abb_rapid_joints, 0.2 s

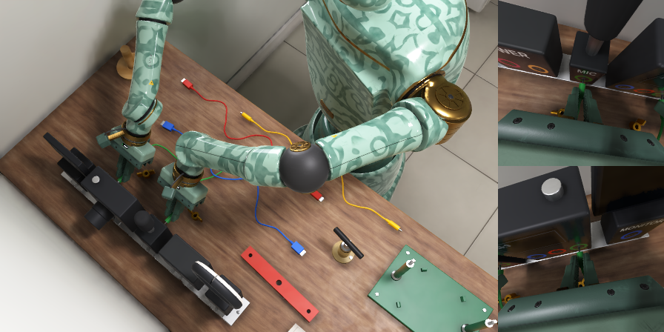R joints 111 19 -126 75 -113 39 -137, 700 -113 67, 56 18 -81, 30 -95 0, 10. L joints 115 -1 -130 76 -124 69 -94, 644 44 68, 55 18 -82, 30 -95 -1, 11. Torso joints 254. Base. Camera 644 490 1268, -17 -35 -92, -85 52 -4
T_ROB_R: MoveAbsJ [110.8,19.4,-126.1,75.1,-113.2,38.9,-136.8], vmax, fine, tool0;
T_ROB_R: g_MoveTo 10.3;
T_ROB_L: MoveAbsJ [115.1,-0.8,-130.4,76.4,-123.9,68.7,-94.3], vmax, fine, tool0;
T_ROB_L: g_MoveTo 10.5;
Set_torso [254.4];
Set_base [0.0,0.0,0.0];

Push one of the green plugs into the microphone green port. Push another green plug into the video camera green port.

T_ROB_R: MoveAbsJ [109.5,18.0,-125.4,71.3,-111.1,38.2,-139.5], vmax, fine, tool0;
T_ROB_R: g_MoveTo 0.0;
T_ROB_L: MoveAbsJ [112.8,-0.1,-128.3,73.5,-126.3,70.0,-97.1], vmax, fine, tool0;
T_ROB_L: g_MoveTo 0.0;
Set_base [-0.1,0.0,0.0];
